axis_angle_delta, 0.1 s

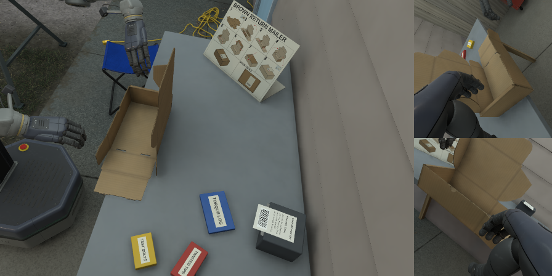R 428 -142 886, 30 22 -93, 91 23 35, 48, tips 15 15 125, 21 78 126, 4 79 125, -12 79 122, -28 81 109. L 568 165 968, 40 -3 -92, -5 100 -5, 88, tips 15 5 124, 21 -98 125, 4 -99 125, -12 -98 122, -28 -99 105. Base. Camera 793 -675 1663, 4 63 -77, 98 12 15

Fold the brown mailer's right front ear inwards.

right position: 0.4 -0.8 -3.0; rotation: -0.27 0.74 0.61 0.4; gripper: 4.8; thumb: 0.0 0.0 0.0; index: 0.0 0.0 0.0; middle: 0.0 0.0 0.0; ring: 0.0 0.0 0.0; little: 0.0 0.1 0.0
left position: 0.5 -4.2 -0.8; rotation: 0.50 -0.64 -0.59 3.7; gripper: 8.8; thumb: 0.0 0.0 0.0; index: 0.0 0.0 0.0; middle: 0.0 0.0 0.0; ring: 0.0 0.0 0.0; little: 0.0 0.0 0.0
base: 0.0 0.0 0.0
